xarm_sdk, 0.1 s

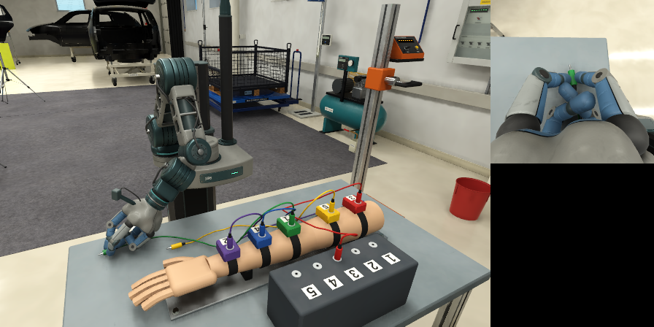R 434 -369 6, 1 -71 -70, -71 49 -51, 0, tips 0 -16 155, 19 0 159, 0 -16 127, 24 0 97. Base. Camera 1150 -339 552, -81 40 -42, 44 90 1
arm.set_servo_cartesian([433.6, -369.5, 6.3, -144.3, -30.1, -144.5])
arm.set_gripper_position(0)
arm.move_thumb(0.0, -15.9, 155.5)
arm.move_index(19.0, 0.0, 159.3)
arm.move_middle(0.0, -15.8, 127.4)
arm.move_ring(23.6, 0.0, 97.4)
base.move(0.0, 0.0, 0.0)

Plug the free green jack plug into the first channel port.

arm.set_servo_cartesian([433.4, -368.8, 3.8, -144.7, -30.0, -144.3])
arm.move_thumb(0.0, -1.9, 151.4)
arm.move_index(2.0, 0.0, 151.3)
arm.move_middle(0.0, -17.9, 126.6)
arm.move_ring(23.5, 0.0, 99.4)
